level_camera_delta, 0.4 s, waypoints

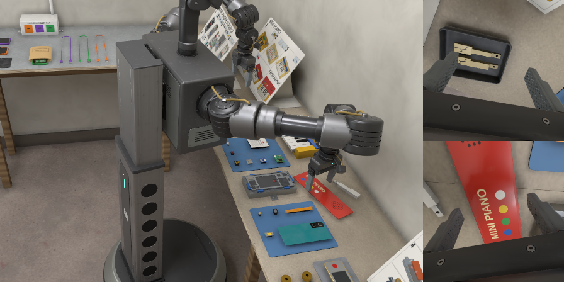R 467 1035 1180, 0 100 0, -85 0 -52, 90. L 205 941 1730, 0 100 0, 53 0 -85, 94. Base. Camera 1071, 5 60 80, 100 -8 0

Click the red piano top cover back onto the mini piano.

R503521497500500500500 L500500500 B500500500
